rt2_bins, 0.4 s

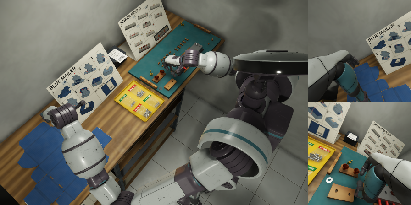R 503 -321 92, 3 -1 -100, 95 -32 3, 9, tips 24 37 133, 26 79 136, 9 54 93. L 728 371 264, 0 0 -100, -100 0 0, 119, tips 21 13 152, 30 -130 154, 6 -130 154. Base. Camera 91 633 1342, 26 -47 -84, -86 -52 3

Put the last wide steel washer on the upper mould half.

0 132 190 113 128 127 116 235 128 128 128 128 128 128 128 128 128 128 128 128 128 128 128 0 128 128 128 128 128 128 128 128 128 128 128 128
